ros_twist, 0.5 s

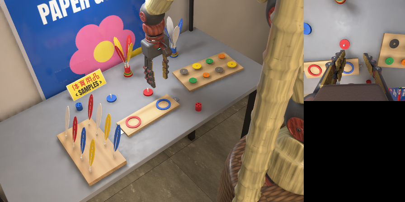R 619 153 83, 0 -1 -100, 25 -97 1, 54. Base. Camera -275 441 873, 69 -20 -70, -34 -94 -7

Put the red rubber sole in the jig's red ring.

twist: {linear: {x: 0.029, y: 0.080, z: -0.034}, angular: {x: 0.00, y: 0.01, z: 0.05}}
gripper: {position: 0.054}
cmd_vel: {linear: {x: 0.000, y: 0.000}, angular: {z: 0.000}}
